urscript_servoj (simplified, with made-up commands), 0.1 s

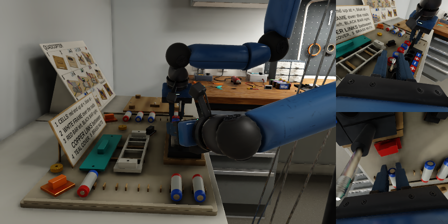R joints -18 0 91 -17 -97 106, 419 -176 36, -1 -30 -95, 100 0 -1, 20. L joints 11 -13 85 81 -69 75, 420 70 90, 46 -85 -25, -88 -47 0, 25. Torso joints 828. Base. Camera 430 685 312, 2 -96 -29, -100 -3 3
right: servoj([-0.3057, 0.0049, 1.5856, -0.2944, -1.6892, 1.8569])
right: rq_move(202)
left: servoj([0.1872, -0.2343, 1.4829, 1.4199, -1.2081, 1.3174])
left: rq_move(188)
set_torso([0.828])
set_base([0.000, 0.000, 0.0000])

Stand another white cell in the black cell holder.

right: servoj([-0.2551, -0.0092, 1.7414, -0.1495, -1.7814, 1.8107])
right: rq_move(255)
left: servoj([0.1889, -0.2649, 1.6180, 1.3704, -1.2366, 1.4200])
set_base([0.000, 0.000, -0.0002])
